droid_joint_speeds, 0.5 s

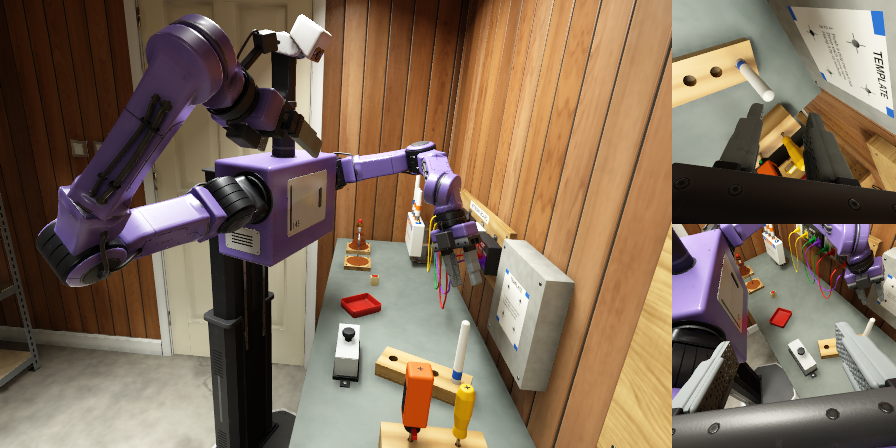R joints 137 98 94 108 116 127 -84, 276 -322 579, 2 87 -49, 100 -2 0, 94. L joints 106 22 79 96 -75 -77 -15, 554 -26 286, 41 -21 -89, 81 -37 46, 40. Torso joints 832. Base. Camera 620 -834 642, -42 86 -30, 89 45 5

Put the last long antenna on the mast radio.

[0.00, 0.00, 0.00, 0.01, 0.01, -0.01, 0.01, 0.00, -0.19, -0.60, -0.15, -1.06, 0.82, -0.62, 0.36, 0.57, 0.002, 0.000, 0.000, 0.000]
